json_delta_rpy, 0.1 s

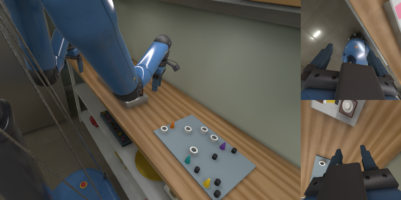R 521 29 131, 0 0 -100, 84 54 0, 50. L 227 449 116, 3 3 -100, 66 -75 -1, 94. Base. Camera 14 -504 555, 55 61 -57, 79 -61 10

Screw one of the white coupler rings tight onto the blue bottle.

{"right": {"position": {"x": 5.7, "y": -22.6, "z": -5.4}, "rotation": {"roll": 0.2, "pitch": 0.0, "yaw": 0.7}}}
